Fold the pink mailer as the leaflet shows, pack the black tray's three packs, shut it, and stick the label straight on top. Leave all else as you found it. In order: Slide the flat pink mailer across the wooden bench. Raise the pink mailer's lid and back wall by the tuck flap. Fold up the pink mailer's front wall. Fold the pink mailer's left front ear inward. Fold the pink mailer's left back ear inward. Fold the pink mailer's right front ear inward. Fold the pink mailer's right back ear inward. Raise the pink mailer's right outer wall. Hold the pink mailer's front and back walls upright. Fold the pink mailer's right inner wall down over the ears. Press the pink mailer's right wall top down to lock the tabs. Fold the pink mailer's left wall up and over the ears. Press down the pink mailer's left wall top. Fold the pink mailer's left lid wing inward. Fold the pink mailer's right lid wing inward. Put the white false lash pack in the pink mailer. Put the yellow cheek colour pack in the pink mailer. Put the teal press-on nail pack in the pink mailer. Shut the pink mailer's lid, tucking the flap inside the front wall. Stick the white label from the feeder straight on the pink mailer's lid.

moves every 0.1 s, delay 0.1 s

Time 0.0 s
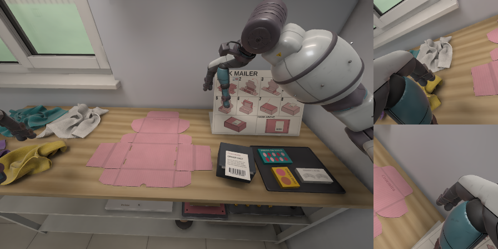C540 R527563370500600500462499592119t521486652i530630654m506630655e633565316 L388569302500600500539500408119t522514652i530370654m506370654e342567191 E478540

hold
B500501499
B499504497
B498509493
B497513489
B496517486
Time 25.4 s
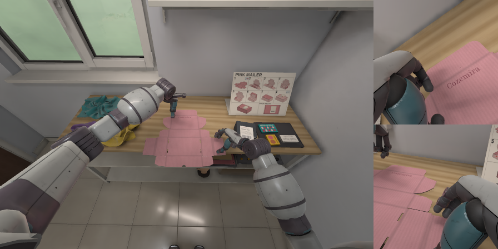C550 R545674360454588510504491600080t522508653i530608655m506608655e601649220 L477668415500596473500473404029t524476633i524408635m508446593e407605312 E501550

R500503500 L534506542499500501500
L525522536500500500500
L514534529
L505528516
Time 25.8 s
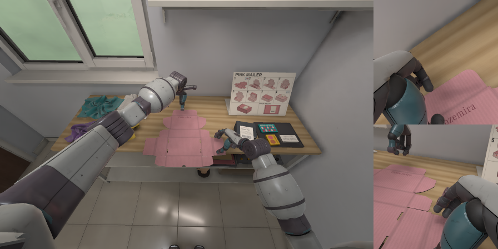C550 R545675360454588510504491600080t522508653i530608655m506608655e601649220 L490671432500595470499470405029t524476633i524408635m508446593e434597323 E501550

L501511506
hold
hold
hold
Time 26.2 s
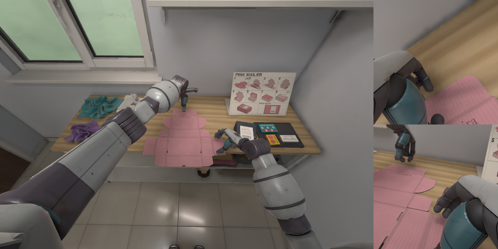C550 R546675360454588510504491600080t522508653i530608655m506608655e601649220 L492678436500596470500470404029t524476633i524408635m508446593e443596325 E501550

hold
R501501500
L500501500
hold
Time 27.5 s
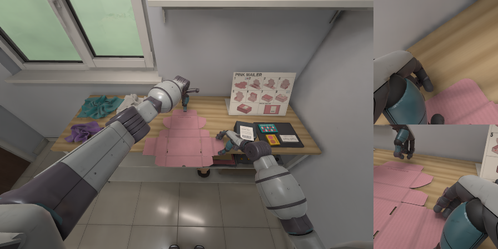C550 R549680362453587511503489599081t524506653i530608655m506608654e603648219 L494679437500596471500471404029t524476633i524408635m508446593e447595325 E501550

R499501496512500499500t498503500i500499500m500499500 L500506500
R499502496512500500500t498506500i500497500m500498500 L500505501
R499502497511500500500t498507500i500496500m500497500 L500505499
R499503499508501500500m500498500 L500504494
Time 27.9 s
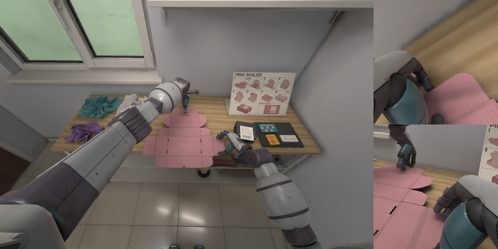C550 R549679361453585524503474596079t524507653i530607655m506608654e603648211 L494682437501596471500471404029t524476633i524408635m508446593e448596326 E501550

Rt496500500i500502500m500502500 L500503488
L499501485e476511493
Rt495499500 L499500485e477509494
L500494489e482505496
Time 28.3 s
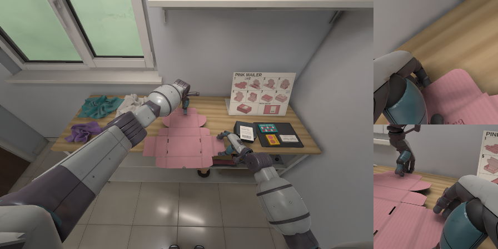C550 R549679360453583529503469595079t524507653i530607655m506608654e603648209 L494683433500596471501471404029t524476633i524407636m508446593e442600323 E501550

R499505501501500500500t495502500 L501490492499500500500i500501499e486503498
R499506503498500500500 L502485496
R499508504494500500500m499500500 L502485498
R500509505491500500500t495503500 L502485498m500501499
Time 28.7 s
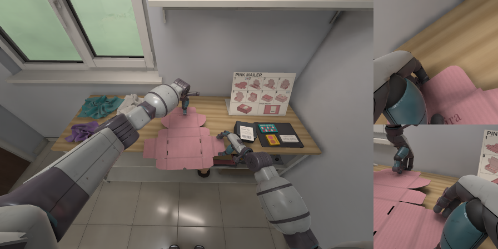C550 R549679361453584528503470595081t523506653i530608655m507608654e603648210 L494678429500596471501471404030t524476633i524405636m508445594e435601322 E501550

R500510505489500500500 L503486498i501504498
R500511505489501500500 L502487497i501505498
R500512504490501500500t494504500 L503488498
R500511502494500500500t494505499m498500501 L503492499i501506498
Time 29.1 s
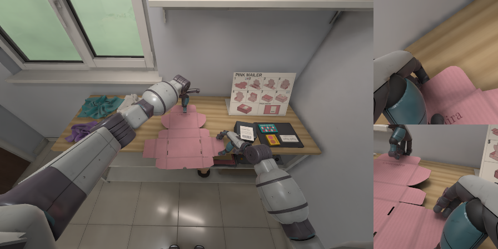C550 R550680362453587514503486599082t523506653i530608655m507608654e603648217 L494672429500596471501471404030t524476633i524405636m508446593e433600322 E501550

hold
Rm498499501 L502499500i501506498
Rt493505500 Li501506497m501499500
Li501507497
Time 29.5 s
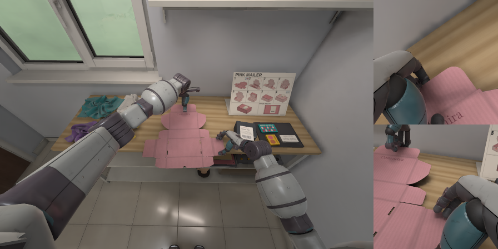C550 R549680362453588509503491600081t523506653i530608655m506609654e603648220 L494670428500596471501471404030t524476633i524405636m508446592e432600322 E501550

Rt493506500 L501499501t500499500i501504499m500499501
Rt493506500 L496495498500498499500t500496500i500502500
Rt492506500m498498501 L492489495500497499500t500496500
R500509500 L492483494i500502499
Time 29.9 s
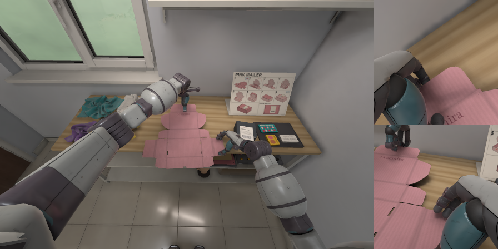C550 R549680362453588509503491600081t522506653i530608655m506609654e603648220 L493669427500596471502471404029t524475633i524405636m509446592e430600322 E501550

Rt492507500 L497479494t500496500i500502499
Rt493507500m498498500 L500476494
L501474492500499500500
Rm498498500 L501473490502499500500i500501500e482495499
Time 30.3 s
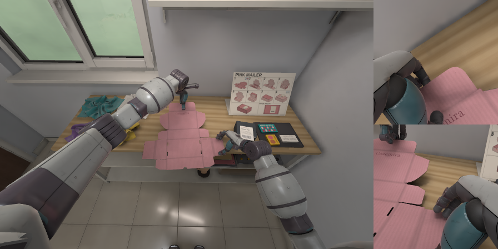C550 R549680362453588509503491600081t521506653i530608655m506609655e603648220 L491661424501596471503471404024t524470633i524406636m509445593e424600321 E501550

L500474487503500500500t500499500
Rt494508499m498498500 L500474483504500500500
L501474480504500500500t500499500
Rt494509499 L502474478504500500500
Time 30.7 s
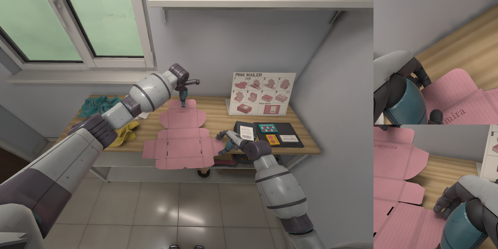C550 R549680362453588509503491600081t521506653i530608655m506609654e603648220 L492649418501597476504476403022t524469633i524406636m509445593e416599319 E501550

Rt494509500 L502475476504500500500t500499500
Rm498497500 L501477472504500500500
L501478467505501500500e477501489
L501480458509500501500e472504485
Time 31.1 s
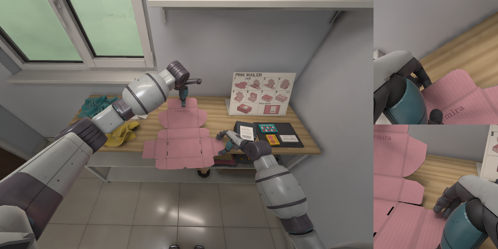C550 R549680362453588509503491600080t521508653i530608655m506609654e603648220 L492639408501599484504484401022t524468633i524406636m509445593e407600315 E501550

L501482451512500501500t500503500e470508480
Rt495508500m499497501 L502488446513500500500t500502499i500503499m500500499e471513477
L502490445513500500500t500498499i501506499m500500496e475512476
Rt495506500 L502497444513500501500t500494498i501509498e478514476
